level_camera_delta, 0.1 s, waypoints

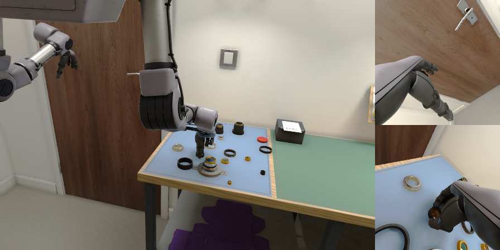R 76 528 934, 0 100 0, 8 0 100, 31, tips 15 21 125, 22 67 126, 5 67 126, -11 40 66, -27 38 59. L -545 274 1187, -25 94 24, -23 18 -96, 96, tips 15 12 123, 26 -105 124, 5 -106 125, -16 -106 122, -40 -102 103. Base. Camera 544, 2 40 92, 100 -5 0

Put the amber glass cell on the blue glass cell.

R500500500500500500485t501511498i500497499m500496498r500500497l500500497 L500500499 B500499500
